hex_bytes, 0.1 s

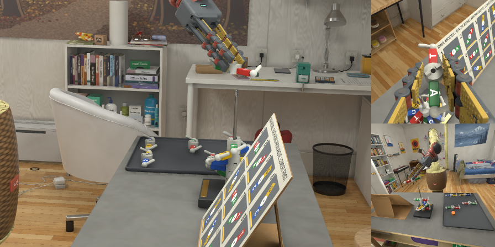R 109 183 1373, 50 59 -63, -77 -2 -63, 31. Camera 527, 1 24 97, 100 -3 0

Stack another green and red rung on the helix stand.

7C87D381D7AF80383CFFF
